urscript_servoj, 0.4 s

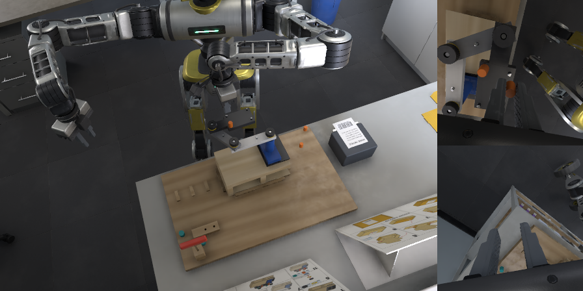R joints 121 66 -111 97 -77 96 139, 431 -366 302, 0 0 -100, -94 34 0, 28. L joints 107 28 -89 119 107 -91 21, 323 54 294, 0 0 -100, -94 -33 0, 13. Torso joints 440. Base. Camera 980 135 1109, -53 -10 -84, -3 99 -10
servoj([2.1084, 1.1574, -1.9437, 1.6938, -1.3518, 1.6714, 2.4230]) # right
rq_move(191) # right
servoj([1.8618, 0.4836, -1.5493, 2.0725, 1.8748, -1.5828, 0.3579]) # left
rq_move(226) # left
set_torso([0.440])
set_base([0.000, 0.000, 0.0000])

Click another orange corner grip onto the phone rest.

servoj([1.8300, 0.4825, -1.5737, 2.0859, 1.8249, -1.5534, 0.3660]) # left
rq_move(255) # left
set_base([0.000, 0.000, 0.0001])
